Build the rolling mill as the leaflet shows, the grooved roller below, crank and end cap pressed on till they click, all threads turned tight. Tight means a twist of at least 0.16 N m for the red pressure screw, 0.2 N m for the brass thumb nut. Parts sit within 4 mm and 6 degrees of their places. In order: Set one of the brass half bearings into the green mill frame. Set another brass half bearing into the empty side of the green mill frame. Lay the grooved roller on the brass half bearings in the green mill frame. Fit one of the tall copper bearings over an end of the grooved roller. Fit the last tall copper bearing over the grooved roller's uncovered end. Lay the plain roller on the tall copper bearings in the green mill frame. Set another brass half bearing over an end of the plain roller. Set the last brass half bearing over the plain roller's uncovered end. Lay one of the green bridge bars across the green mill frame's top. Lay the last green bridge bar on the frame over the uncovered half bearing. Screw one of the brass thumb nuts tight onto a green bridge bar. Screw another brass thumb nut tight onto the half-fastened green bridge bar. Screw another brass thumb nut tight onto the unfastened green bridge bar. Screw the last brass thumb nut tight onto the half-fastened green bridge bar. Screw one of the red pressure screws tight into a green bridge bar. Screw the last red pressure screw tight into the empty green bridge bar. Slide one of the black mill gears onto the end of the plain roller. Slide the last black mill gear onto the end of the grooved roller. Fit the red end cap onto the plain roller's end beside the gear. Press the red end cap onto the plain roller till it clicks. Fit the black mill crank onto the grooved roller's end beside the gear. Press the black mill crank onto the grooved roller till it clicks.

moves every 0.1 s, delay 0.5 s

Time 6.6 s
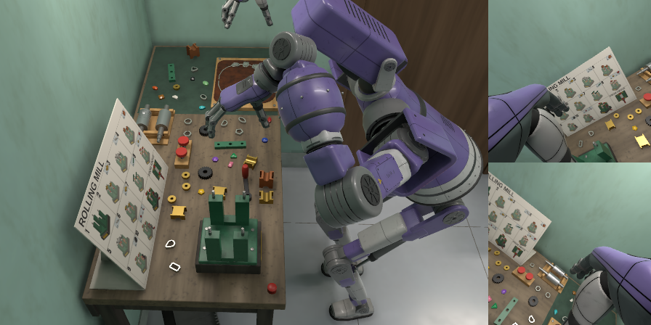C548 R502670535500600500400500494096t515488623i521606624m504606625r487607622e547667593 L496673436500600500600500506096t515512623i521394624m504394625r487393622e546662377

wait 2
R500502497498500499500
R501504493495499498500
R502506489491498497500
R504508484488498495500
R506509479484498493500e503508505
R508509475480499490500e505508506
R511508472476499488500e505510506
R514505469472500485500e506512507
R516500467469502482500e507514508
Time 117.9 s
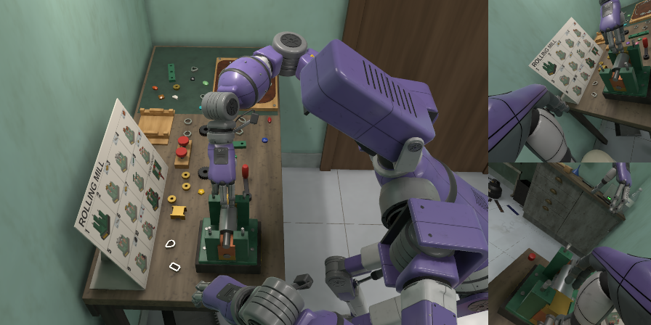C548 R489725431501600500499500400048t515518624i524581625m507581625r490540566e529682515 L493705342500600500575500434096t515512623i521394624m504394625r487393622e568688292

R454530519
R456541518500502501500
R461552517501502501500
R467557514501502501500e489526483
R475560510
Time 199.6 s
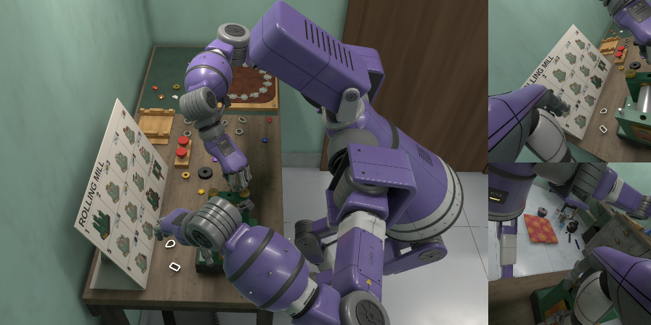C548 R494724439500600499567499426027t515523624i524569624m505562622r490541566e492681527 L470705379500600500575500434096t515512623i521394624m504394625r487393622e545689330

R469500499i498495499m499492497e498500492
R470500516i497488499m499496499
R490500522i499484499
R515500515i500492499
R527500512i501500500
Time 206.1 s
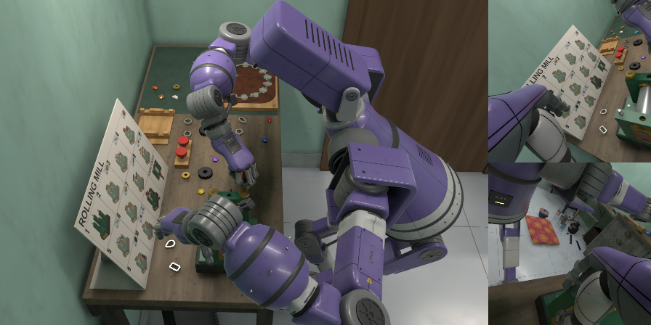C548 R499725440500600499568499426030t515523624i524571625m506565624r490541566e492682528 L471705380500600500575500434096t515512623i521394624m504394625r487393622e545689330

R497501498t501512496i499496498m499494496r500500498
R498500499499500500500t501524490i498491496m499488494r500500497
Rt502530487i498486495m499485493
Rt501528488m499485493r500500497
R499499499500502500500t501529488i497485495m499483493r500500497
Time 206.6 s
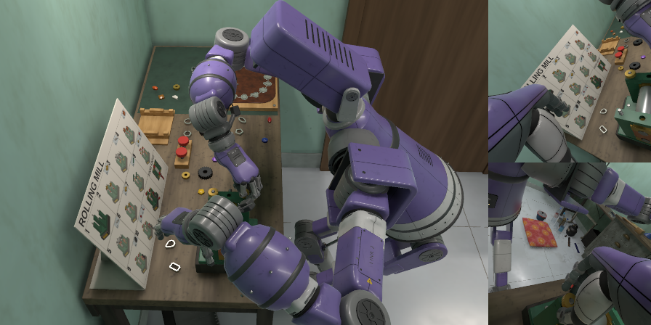C548 R499725431503600497568496427021t515529624i524564625m507566627r490541566e490682520 L471705379500600500575500434096t515512623i521394624m504394625r487393622e545689330

R500499499500508500500
R500499499500515500500t500529487r500500497
R499499499499518501500
R499499498499519501500e507485515
R498499498499520500500t503529487i498486495r500501498
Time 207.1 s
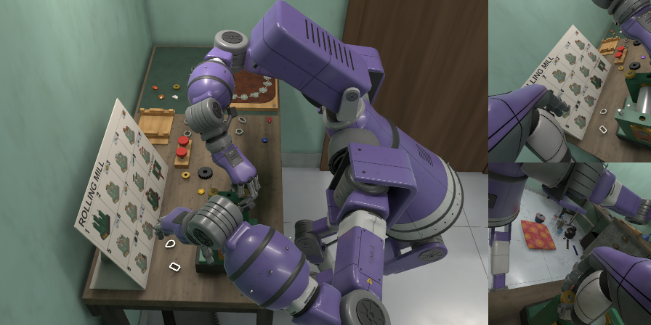C548 R499726431504600496568494427016t517533623i524563625m506566625r490541562e490683520 L471705380500600500575500434096t515512623i521394624m504394625r487393622e545689330

R498499498500519500500
R498499498500515500500
R497499498499510500500t505530487r500501499
R497499499499507500500
R497499499499507501500
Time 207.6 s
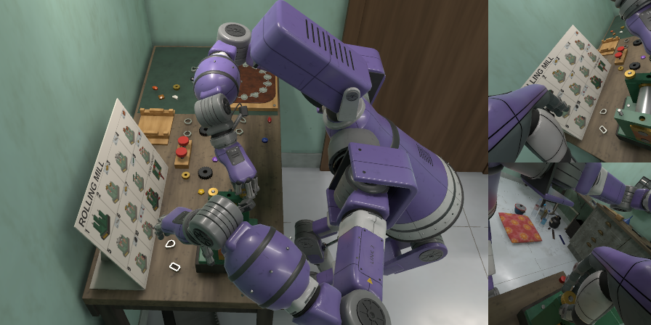C548 R499726431503600495549494413016t514532623i523562625m505565625r490541558e492680526 L471705380500600500575500434096t515512623i521394624m504394625r487393622e545689330

R497499498500507501500
R497499498500508501500
R496499498500513500500e506483502
R496499499499517500500t508530487e509478502
R496499499499515501500e509478501
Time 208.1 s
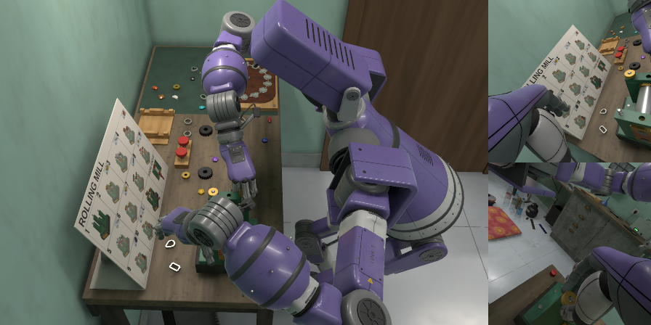C548 R500726431503600495529494404016t512532623i524561624m505566625r490542556e494675529 L471705380500600500575500434096t515512623i521394624m504394625r487393622e545689330

R496499499500510501500
R496499499500508500500
R496499499500508500500t510530486
R496499499499507501500e503495500
R496499499499507501500e502497501
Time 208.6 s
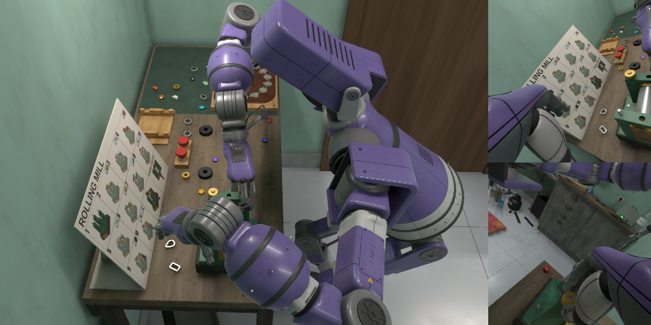C548 R500726431502600495514495401016t511532623i524561624m505566625r490543556e497668530 L471705380500600500575500434096t515512623i521394624m504394625r487393622e545689330

R496499500499508500500e502497501
R495499500500508500500e502496500
R495499500500507500500e502496499
R495499500500507501500e501498499
R495499500500508501500e501498500
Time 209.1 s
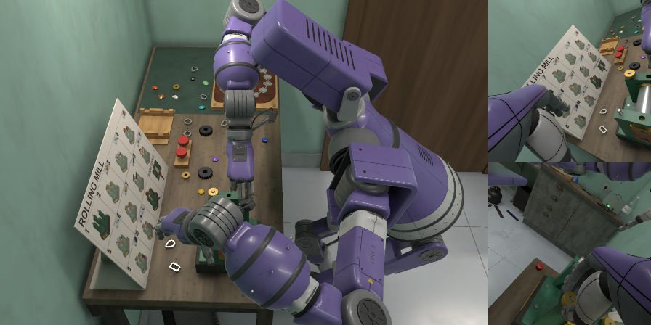C548 R500726431501600495499495400016t511532623i524560624m505566625r490543556e499663530 L471705379500600500575500434096t515512623i521394624m504394625r487393622e545689330

R495499500500509500500e501498499
R495499500500513500500e501497498
R499500500500498500500t508529487i498490496m500481492e500500500
hold
hold
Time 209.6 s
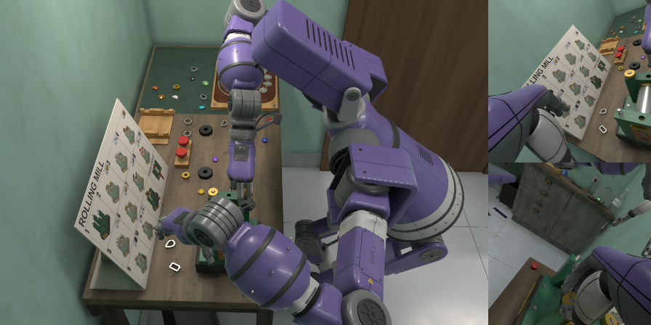C548 R500726431500600494488494401015t514533623i524559624m506566625r490543556e499661530 L471705379500600500575500434096t515512623i521394624m504394625r487393622e545689330

hold
hold
R499500500500506500500
R499500500500510500500e501497498
R499500499500512500500e497505499
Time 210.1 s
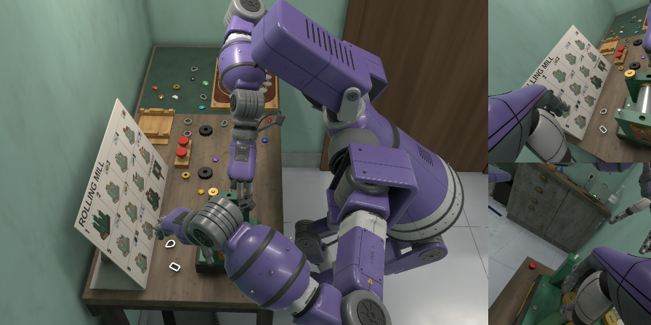C548 R501726430500600495484495401015t513533623i523559624m506566625r490543556e499661530 L471705379500600500575500434096t515512623i521394624m504394625r487393622e545689330

R499500499500513500500
R498500500500514500500t503528488i498490497m498478491
R497500501500514500500t497522490i498491496m498481492
R497500503500513500500t494513494i498491496m499482492
R498501504501512500500i499489496
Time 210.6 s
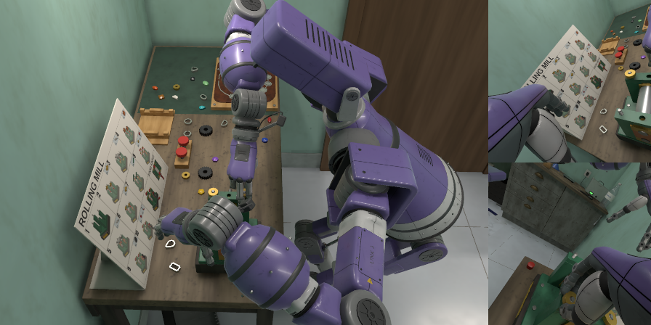C548 R501726430500600495479495402015t514533623i524558624m507567626r490543556e500660529 L471705379500600500575500434096t515512623i521394624m504394625r487393622e545689330

R497501504501508501500t495511495m499483493
Rt494510496
R498501505500502500500t494508497i498488496m498484493r500501499
Rt494505498i498489496m499485494
Rt493502500i498490497m499486495
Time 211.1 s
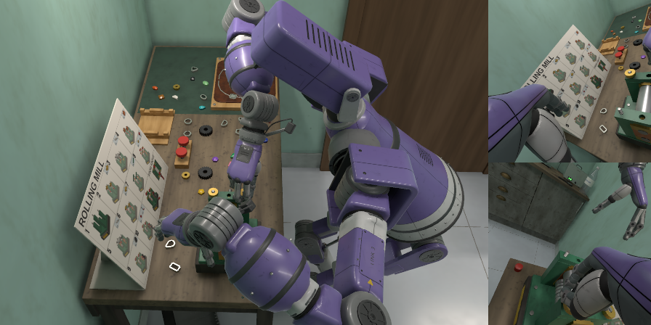C548 R501726429499600494458494409000t524552617i522557623m506563625r490543556e498661527 L471705379500600500575500434096t515512623i521394624m504394625r487393622e545689330

Rt492498502i498492498m499489496
R498499505t492496502i498493498
R498496505t492493503i499494498m499491496e500503504
R498494505t492491504i499496499m500492497e500504504
R498492505501498501500t492492503i500497499m500492497r500500501e500504506
